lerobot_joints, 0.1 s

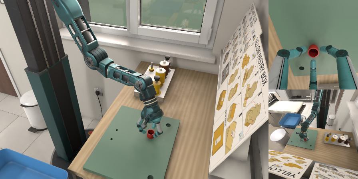R joints 8 25 65 -17 -53 -153, 572 -100 59, 0 0 -100, -87 50 0, 47, tips 0 -32 152, 27 16 152, -27 16 152. Torso joints 839. Base. Camera 793 -720 810, -35 71 -61, 90 44 -1
{"j1.pos": 8.5, "j2.pos": 24.7, "j3.pos": 64.7, "j4.pos": -17.3, "j5.pos": -52.6, "j6.pos": -152.5, "grip.pos": 32, "thumb_x.pos": 0.0, "thumb_y.pos": -31.6, "thumb_z.pos": 152.2, "index_x.pos": 27.5, "index_y.pos": 15.8, "index_z.pos": 152.1, "middle_x.pos": -27.5, "middle_y.pos": 15.9, "middle_z.pos": 151.9, "t1.pos": 838.7, "forward.pos": 0.0, "left.pos": 0.0, "turn_left.pos": 0.0}

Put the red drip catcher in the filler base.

{"j1.pos": 8.6, "j2.pos": 25.0, "j3.pos": 62.7, "j4.pos": -17.6, "j5.pos": -51.0, "j6.pos": -151.9, "grip.pos": 32, "thumb_x.pos": 0.0, "thumb_y.pos": -30.9, "thumb_z.pos": 152.2, "index_x.pos": 27.9, "index_y.pos": 15.5, "index_z.pos": 152.1, "middle_x.pos": -27.8, "middle_y.pos": 15.9, "middle_z.pos": 151.9, "t1.pos": 838.7, "forward.pos": 0.0, "left.pos": 0.0, "turn_left.pos": 0.0}
